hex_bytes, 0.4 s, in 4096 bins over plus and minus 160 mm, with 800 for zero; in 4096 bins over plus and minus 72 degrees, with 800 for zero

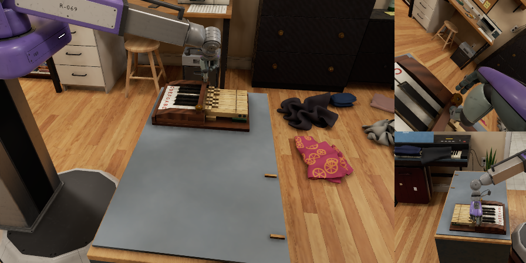R 34 563 1112, 1 100 0, -2 0 100, 37, tips 15 22 122, 24 73 123, 7 74 123, -9 32 78, -18 32 70. Base. Camera 663, 0 61 79, 100 0 0

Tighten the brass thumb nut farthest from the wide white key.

7FE7FC7FC7FD80330F9B6800800800800800800800800800800800800800800800800800800
